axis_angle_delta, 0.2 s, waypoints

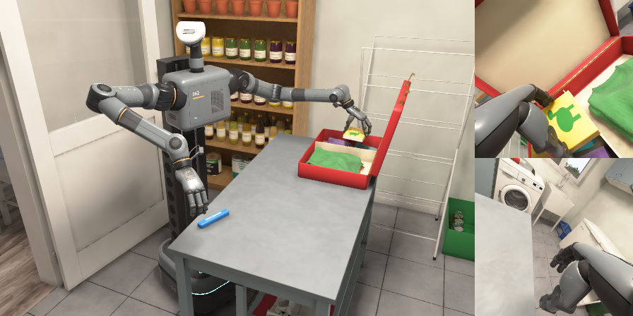R 563 -384 986, 0 0 -100, 98 -19 0, 57, tips 17 10 124, 27 83 125, 6 83 125, -16 83 121. L 474 678 937, 1 0 -100, -94 -34 -1, 96, tips 17 10 123, 29 -104 124, 6 -103 125, -18 -104 122. Base. Camera 1565 -1035 1748, -69 58 -44, 65 76 -2

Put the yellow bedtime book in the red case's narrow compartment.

right position: 0.0 0.0 0.0; gripper: 5.7; thumb: 0.0 0.0 0.0; index: 0.0 0.0 0.0; middle: 0.0 0.0 0.0; ring: 0.0 0.0 0.0
left position: 0.0 1.9 -0.4; rotation: -0.02 -0.04 1.00 2.7; gripper: 8.2; thumb: 0.2 -2.4 0.4; index: 0.1 0.8 0.2; middle: 0.0 0.6 0.0; ring: -0.2 0.2 0.1
base: 0.0 0.0 0.0
